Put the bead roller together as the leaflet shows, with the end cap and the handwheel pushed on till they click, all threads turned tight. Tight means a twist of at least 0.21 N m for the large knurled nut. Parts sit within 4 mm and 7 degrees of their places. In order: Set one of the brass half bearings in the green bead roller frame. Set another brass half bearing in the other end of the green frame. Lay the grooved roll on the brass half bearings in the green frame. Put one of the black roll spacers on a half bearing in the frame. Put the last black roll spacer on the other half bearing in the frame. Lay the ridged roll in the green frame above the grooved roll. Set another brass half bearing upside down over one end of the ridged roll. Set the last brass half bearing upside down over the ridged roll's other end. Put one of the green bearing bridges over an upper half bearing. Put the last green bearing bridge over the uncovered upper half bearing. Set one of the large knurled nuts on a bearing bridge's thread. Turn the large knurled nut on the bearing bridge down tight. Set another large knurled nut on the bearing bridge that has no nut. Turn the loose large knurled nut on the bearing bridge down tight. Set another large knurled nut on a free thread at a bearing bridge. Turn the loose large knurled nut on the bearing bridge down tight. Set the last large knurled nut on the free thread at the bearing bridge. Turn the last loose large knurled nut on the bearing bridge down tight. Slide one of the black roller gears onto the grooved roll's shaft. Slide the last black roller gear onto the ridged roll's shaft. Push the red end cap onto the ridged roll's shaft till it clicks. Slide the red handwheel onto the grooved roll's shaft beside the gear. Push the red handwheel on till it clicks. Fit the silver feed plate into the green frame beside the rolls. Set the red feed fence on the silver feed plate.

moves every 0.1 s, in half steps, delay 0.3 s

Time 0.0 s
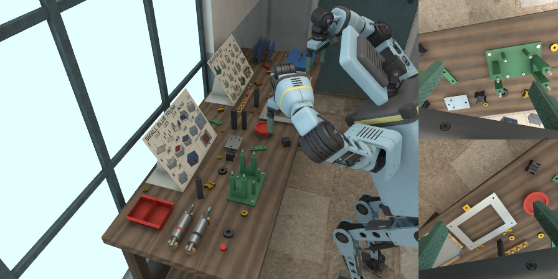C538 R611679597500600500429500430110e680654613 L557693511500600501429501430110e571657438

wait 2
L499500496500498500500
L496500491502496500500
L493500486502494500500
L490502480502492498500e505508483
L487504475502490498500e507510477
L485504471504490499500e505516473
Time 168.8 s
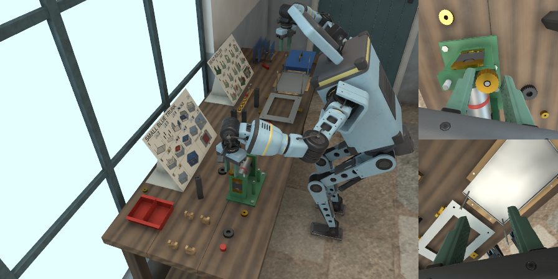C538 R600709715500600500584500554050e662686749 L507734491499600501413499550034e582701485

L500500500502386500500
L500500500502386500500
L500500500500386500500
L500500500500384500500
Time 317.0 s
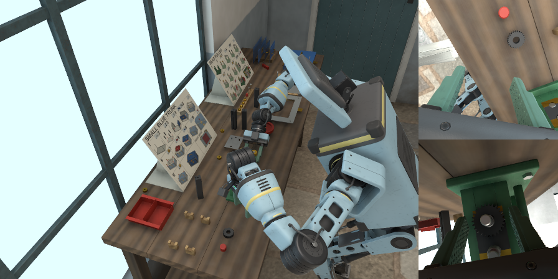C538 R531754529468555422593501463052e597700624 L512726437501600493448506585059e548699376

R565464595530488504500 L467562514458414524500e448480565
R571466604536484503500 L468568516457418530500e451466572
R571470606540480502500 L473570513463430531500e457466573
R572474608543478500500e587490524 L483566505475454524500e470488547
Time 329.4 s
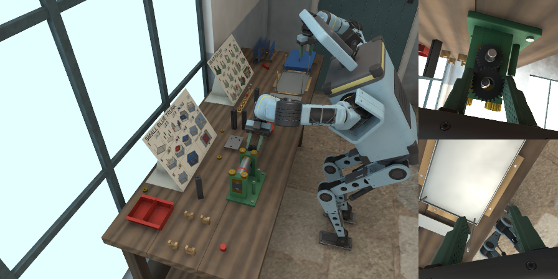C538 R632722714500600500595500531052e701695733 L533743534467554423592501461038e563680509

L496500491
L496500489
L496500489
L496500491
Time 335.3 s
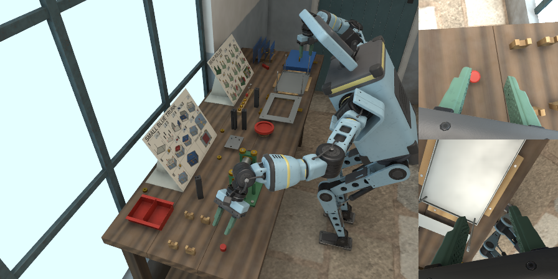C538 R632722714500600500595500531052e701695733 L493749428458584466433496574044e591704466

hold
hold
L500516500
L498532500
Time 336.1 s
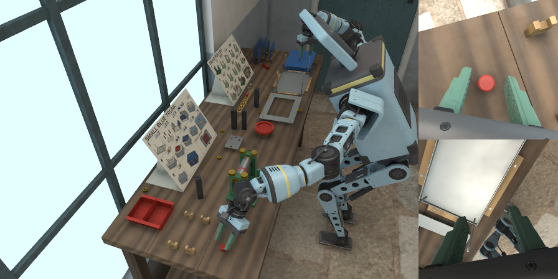C538 R632722714500600500595500531052e701695733 L493762427458585468439500579044e589706467

L500514500
hold
hold
L500500500500500500468
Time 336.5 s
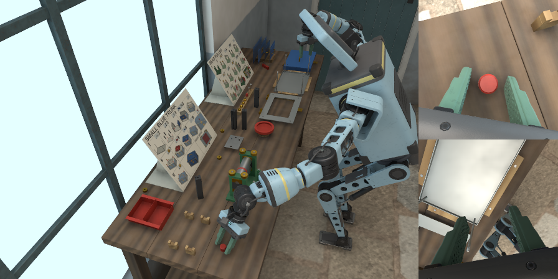C538 R632722714500600500595500531052e701695733 L492767427458585468439500579044e588707468

hold
hold
hold
hold
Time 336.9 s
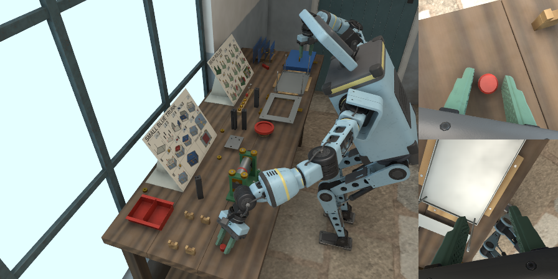C538 R632722714500600500595500531052e701695733 L492767427458585468439500579024e588707468

hold
L500466502502496502500
L498432508503488505500
L498406528510468512500
L498396553514450521500
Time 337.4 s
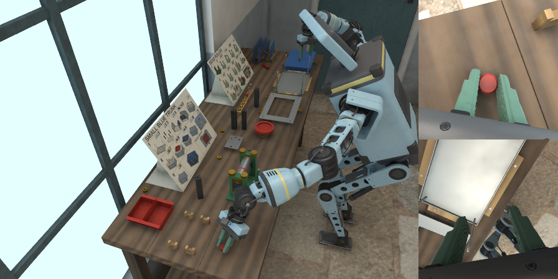C538 R632722714500600500595500531052e701695733 L492764427458584467438499579023e589707468

L496410573517440526500
L495434587519436528500
L494452593520434531500
L496466593520434533500
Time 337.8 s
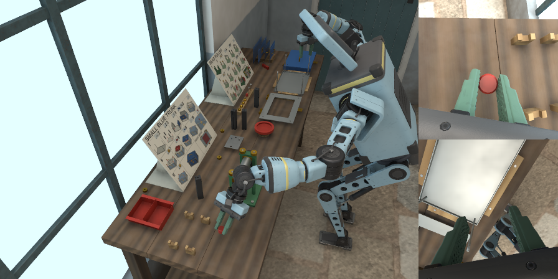C538 R632722714500600500595500531052e701695733 L492744437458582462418483554023e592704465

L496474593520432535500
L495478595521432539500
L495482597522430543500
L499486596524430546500
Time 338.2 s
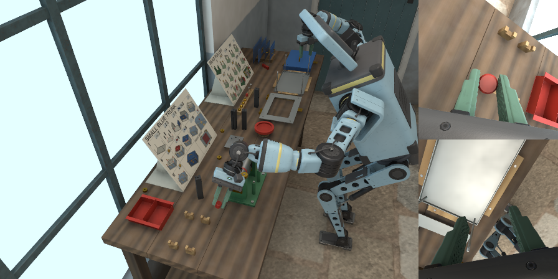C538 R632722714500600500595500531052e701695733 L491735457459578453410457506023e589702468

L505486595523430547500e465486532
L512486592523430549500e465486532
L520484592522432551500e467488532
L529486591522432553500
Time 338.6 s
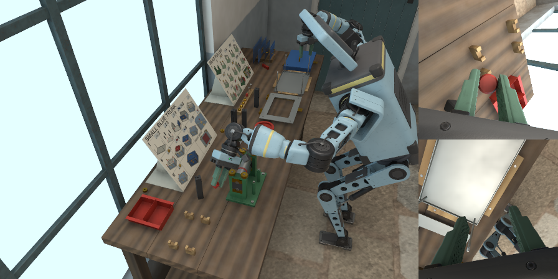C538 R632722714500600500595500531052e701695733 L491732476460574446433436461023e584701472

L537484591521432557500
L545484589521434559500
L547486579520440555500e475490532
L544488564516452544500e482468529
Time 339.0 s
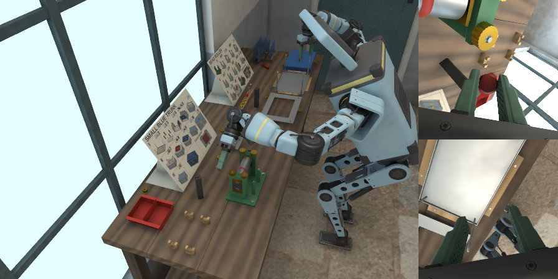C538 R632722714500600500595500531052e701695733 L498728498462567437498431428023e575698480

L541490551513462537500e491442527
L542490547513464535500e494432529
L549488553513462539500e495426538
L559486563514460544500e494420552
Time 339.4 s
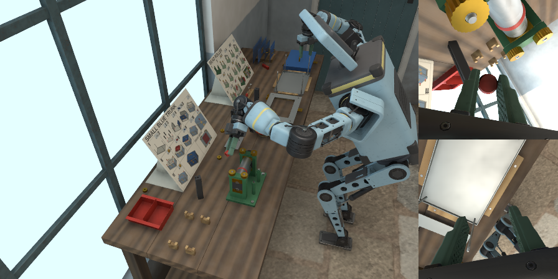C538 R632722714500600500595500531052e701695733 L506726511464563431542445428023e571696485

L565486570515458548500e495416564
L575492576515458548500e495422578
L581500584513458547500e492432592
L571532575509470536500e481468586
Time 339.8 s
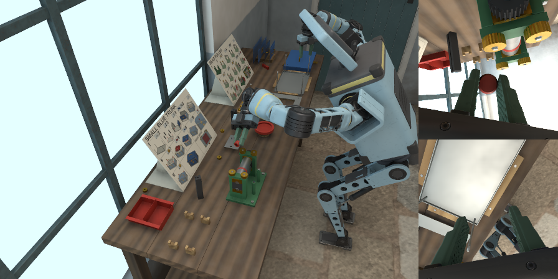C538 R632722714500600500595500531052e701695733 L520723526465558426578474443023e570675497

L550574555504484519500e470508569
L526596524503494507500
L505594497
L491564476
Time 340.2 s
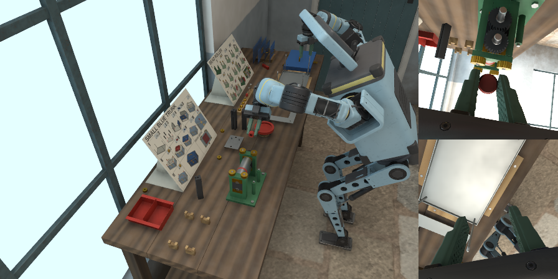C538 R632722714500600500595500531052e701695733 L534727540466554423591499460023e568666512

L485528462
L488506469e504518460
L493500484e501518474
Le498514489
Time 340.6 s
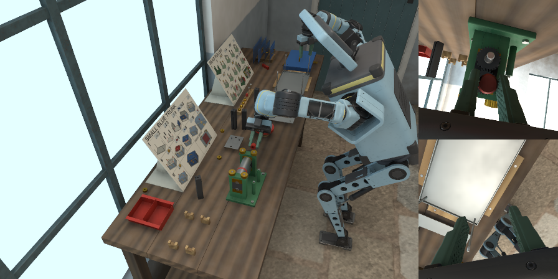C538 R632722714500600500595500531052e701695733 L534744537467554422592501461023e563675514

hold
hold
hold
hold
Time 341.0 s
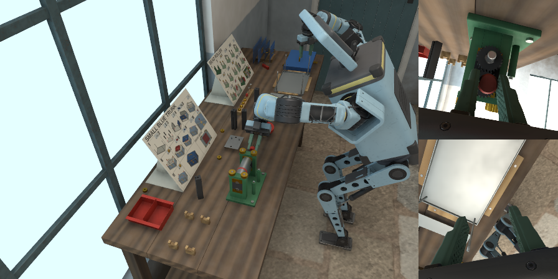C538 R632722714500600500595500531052e701695733 L533744535467554423592501461023e563678511

hold
L498500498
L499500496
L499500494
L497500493
L498500491
L496500491
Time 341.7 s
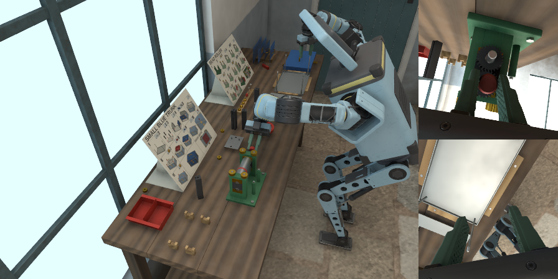C538 R632722714500600500595500531052e701695733 L532744534467554423592501461023e563678510

L496500489
L496500489
hold
hold
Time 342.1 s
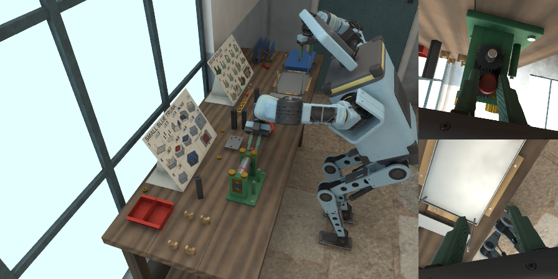C538 R632722714500600500595500531052e701695733 L532744533467554423592501461023e564678508

hold
L500500498
L499500496
L498500491
L496500489
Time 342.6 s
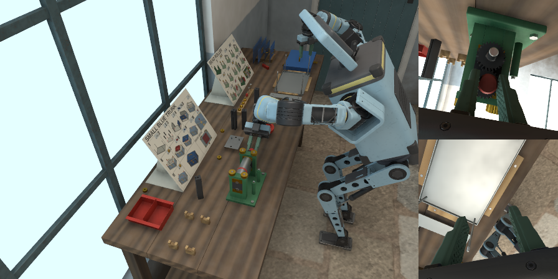C538 R632722714500600500595500531052e701695733 L531744532467554423592501461023e564678507

L496500489e503508486
L496502489e502516482
L495502487e502516482
L493502482
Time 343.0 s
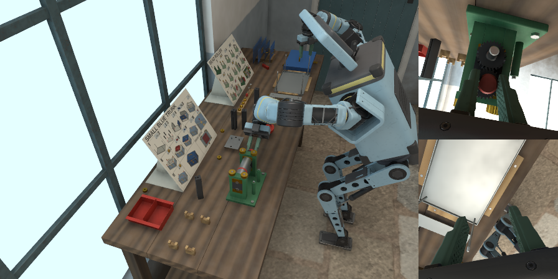C538 R632722714500600500595500531052e701695733 L531744530467554423592501461023e564679505

L492502478
L500502498
hold
hold
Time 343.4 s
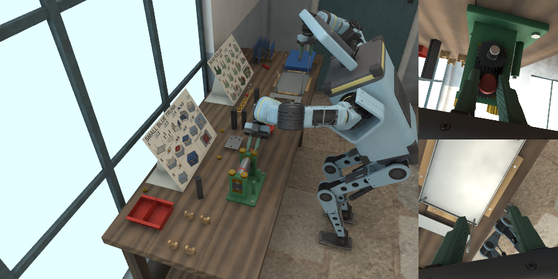C538 R632722715500600500595500531052e701695733 L531743530466555423592501460023e564681504

hold
hold
hold
L500500498500498500515
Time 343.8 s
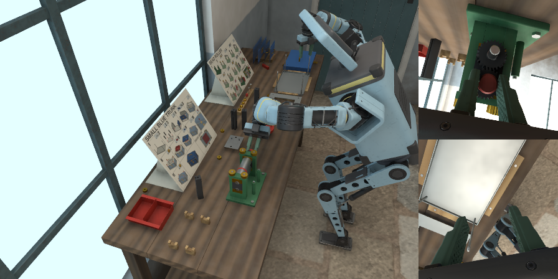C538 R632722714500600500595500531052e701695733 L530744530466554423592501461023e564681504

hold
hold
hold
L505500513
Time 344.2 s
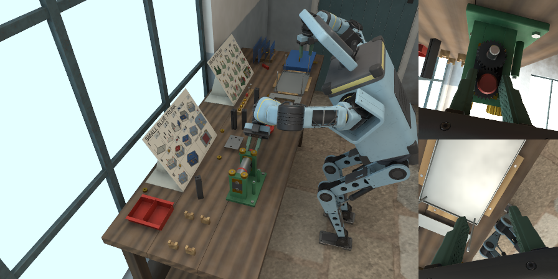C538 R632722714500600500595500531052e701695733 L531744530467554423592501461038e564681504

L516500540
L520490551e488482549
L517472546e497464544
L519468549511500496540e505464527
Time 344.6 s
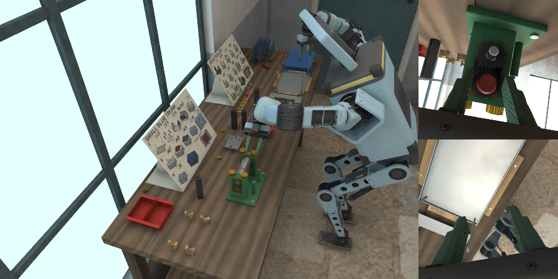C538 R632722714500600500595500531052e701695733 L532744533467554423592501461038e563681507

L527482571531500488540e504482513
L530500584549498479540e505492497
L531508588560498473540
L530512586565500472537
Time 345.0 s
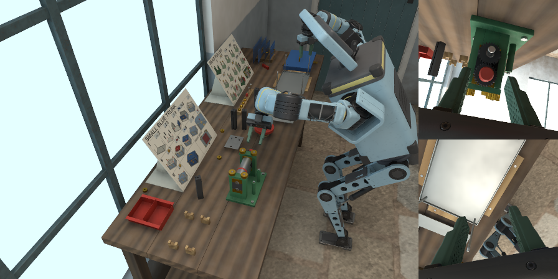C538 R632722714500600500595500531052e701695733 L537739546469563429592501461059e563675514

L530512584567500473500
L529510581569500471500
L529506581569500471500
L531506582567498471500e506538458
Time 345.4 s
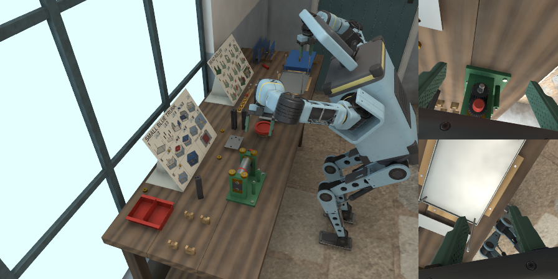C538 R632722714500600500595500531052e701695733 L543740562482590459592500461109e564676510

L532506586567498471500e506542460
L531510588567500473500e505546464
L531518588564500474500
L525530570551500480500
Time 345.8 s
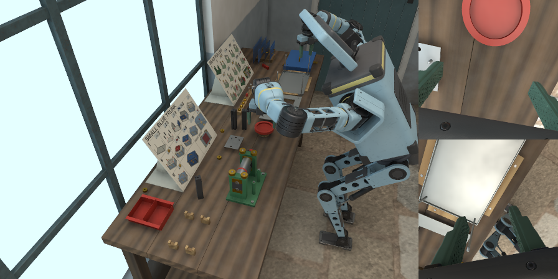C538 R632722714500600500595500531052e701695733 L551741582506599513592499462110e565686500

L513540537531500488500
L505536513513500495500
L502520502505498497500
hold
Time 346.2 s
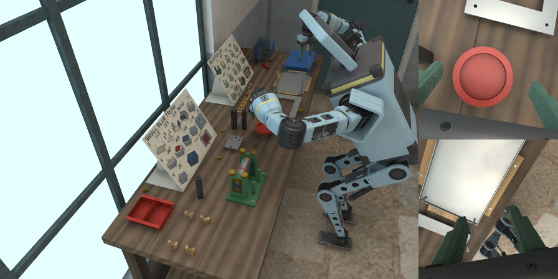C538 R632722714500600500595500531052e701695733 L556747597520586547592500461110e565696496

L500500498500500500500
hold
L498510500
L498526502
L498536502
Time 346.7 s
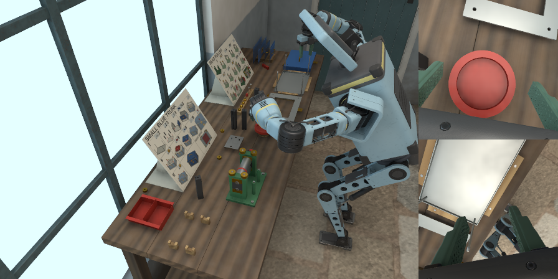C538 R632722714500600500595500531052e701695733 L556749597521585549592499461110e565698495

L498536502502500500500
L498532502
L498528500
L500520500e497500505
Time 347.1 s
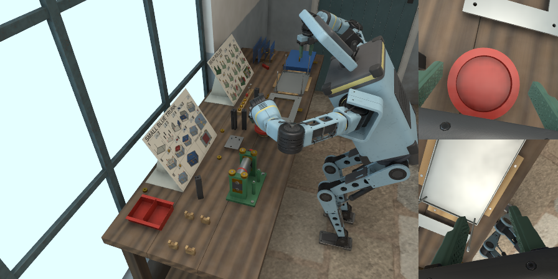C538 R632722714500600500595500531052e701695733 L556755597521585549592499461110e564700496

Re500500500
hold
L500498500
hold
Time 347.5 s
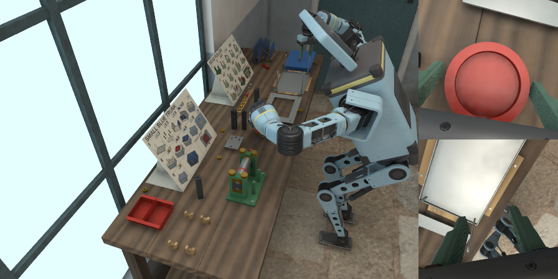C538 R632722714500600500595500531052e701696733 L555760597521584549592500461110e564702496

hold
L500498500500500500477
hold
L500500500
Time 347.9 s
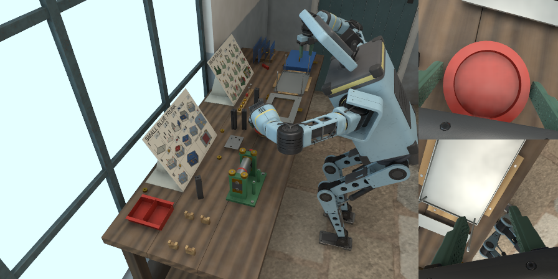C538 R632722714500600500595500531052e701695733 L555760597521584549592500461110e564700496

hold
hold
hold
hold
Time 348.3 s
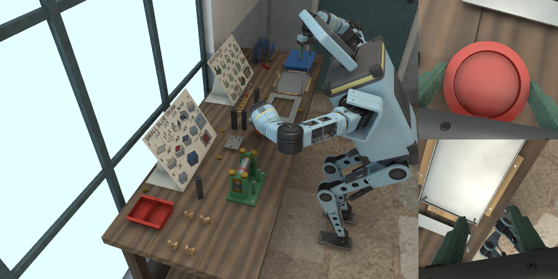C538 R632722714500600500595500531052e701695733 L555760597521584549592500461100e564700496

hold
L500502502
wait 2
L500470502
L498440498496500501500
L490430478482500509500
L483438452462500515500
L475456430444500524500
L468474416433500527500
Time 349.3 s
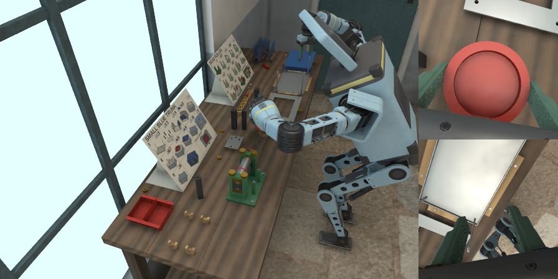C538 R632722714500600500595500531052e701695733 L555752596520586547592499461100e564698496

L467486412429500529500
L469488412427500530500e495448548
L470488414426500532500e495448554
L470484414426500532500
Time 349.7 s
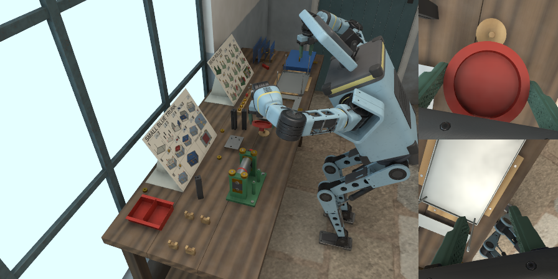C538 R632722714500600500595500531052e701695733 L549744579501600501592499462100e564685502

L469484412427500530500
L469486412429500531500
L471496421437500528500e491492543
L477506432449500522500e491500535
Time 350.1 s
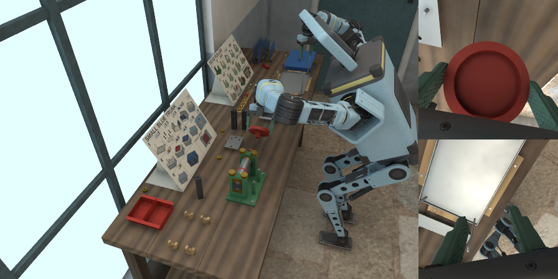C538 R632722714500600500595500531052e701695733 L542742560479584450593501462100e563676513

L484514450467500514500
L490518469482500507500
L493510484
L497504493
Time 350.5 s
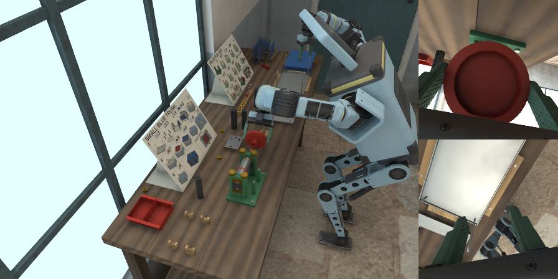C538 R632722714500600500595500531052e701695733 L537743546468556424593502462100e561676519

hold
hold
hold
hold
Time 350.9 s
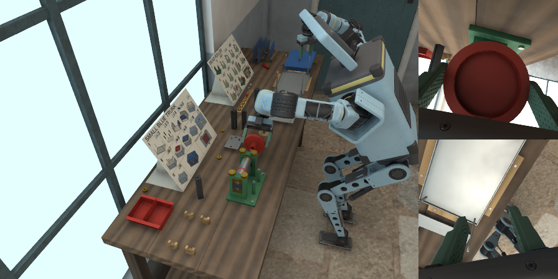C538 R632722714500600500595500531052e701695733 L536744544467554422593502462100e561677519

hold
L500502500
L500506498
L498508498
L498508498
L500508498
L501508496
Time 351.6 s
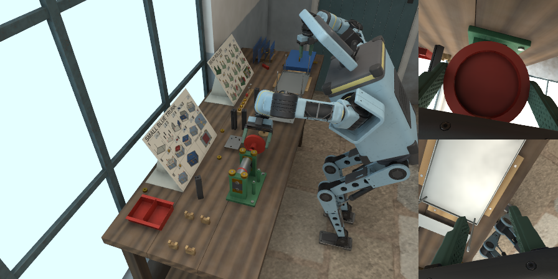C538 R632722714500600500595500531052e701695733 L536745543467554422593502462100e560678519

L499508496
L498510498
L498510498
L500508498
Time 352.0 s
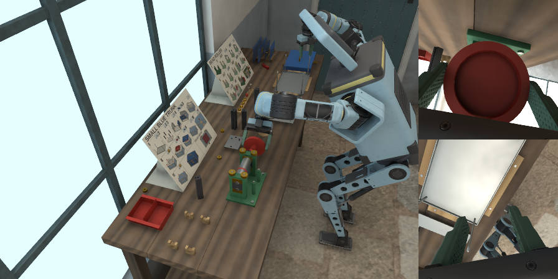C538 R632722714500600500595500531052e701695733 L536747543467554422593502462100e560679519

L500508498
L500508498
L498508498500498500500
L498508498
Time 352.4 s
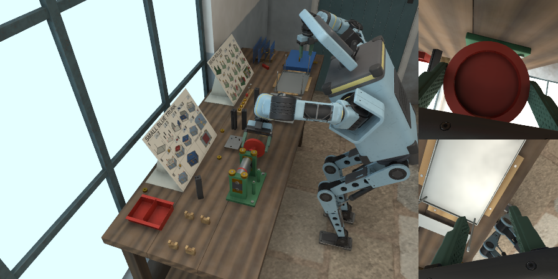C538 R632722714500600500595500531052e701695733 L536749542467554422593502462100e560680519

L498510498
L500510498
L500508498
L498508498
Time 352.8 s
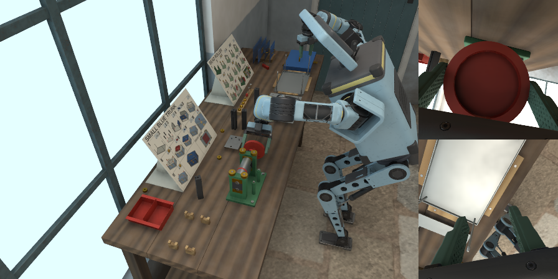C538 R632722714500600500595500531052e701695733 L535752541468554422593502463100e559682519

L499506496
L497502493
L498500491
L498498491e503496496
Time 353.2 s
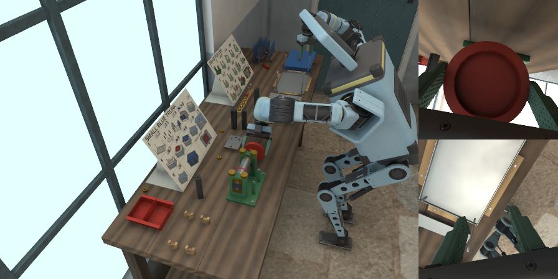C538 R632722714500600500595500531052e701695733 L535754541468554422593502463100e559683519

L496498491e503496496
L496498489e503496495
L500500500e500498502
Le498504502
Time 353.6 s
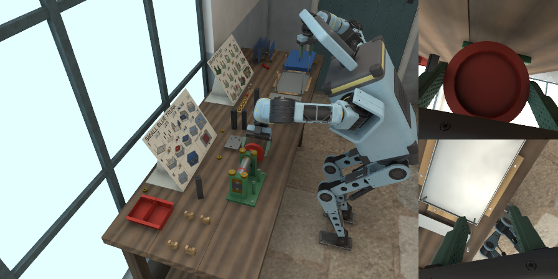C538 R632722714500600500595500531052e701695733 L535754540468554422593502463100e559683518

L500500500
hold
hold
hold
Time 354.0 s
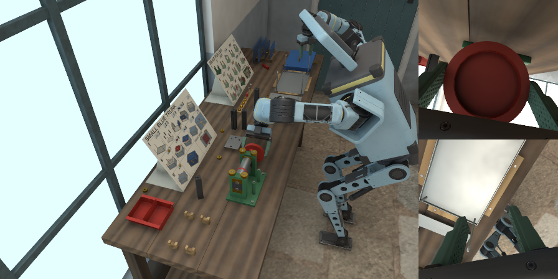C538 R632722714500600500595500531052e701695733 L535754540468554422593502463100e559683518

L498498498
L498494498
L497494495498502502500
L499496496
hold
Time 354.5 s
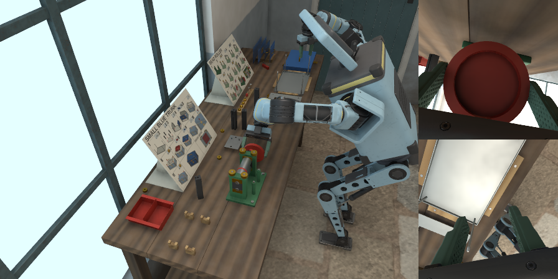C538 R632722714500600500595500531052e701695733 L534754540468554422593502463100e559683517

L502500500
hold
L500502502
hold
hold
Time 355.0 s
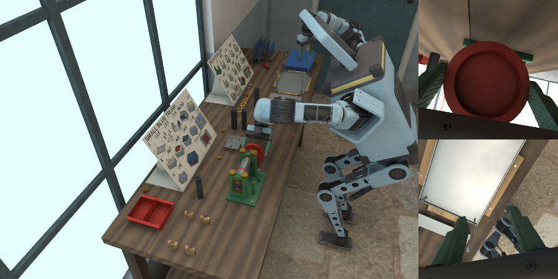C538 R632722714500600500595500531052e701695733 L534754539467553422593502462100e559683517

L498500502
L498498502
hold
L500496500
